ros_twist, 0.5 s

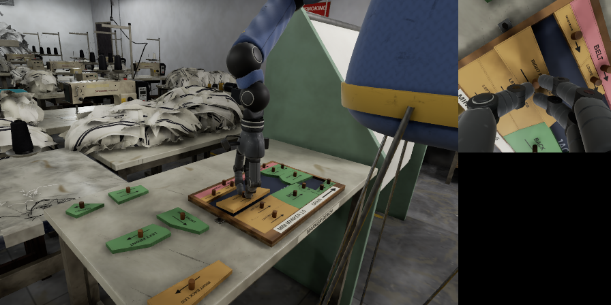R 463 -101 59, 0 0 -100, 83 -56 0, 1, tips 0 -12 177, 15 14 179, -15 8 177. Base. Camera 47 505 427, 59 -73 -33, -76 -64 5

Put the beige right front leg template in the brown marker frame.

twist: {linear: {x: 0.000, y: 0.000, z: -0.025}, angular: {x: 0.00, y: 0.00, z: 0.00}}
gripper: {position: 0.000}
thumb: {thumb_x: 0.000, thumb_y: 0.000, thumb_z: 0.000}
index: {index_x: 0.000, index_y: 0.000, index_z: 0.000}
middle: {middle_x: 0.000, middle_y: 0.000, middle_z: 0.000}
cmd_vel: {linear: {x: 0.000, y: 0.000}, angular: {z: 0.000}}
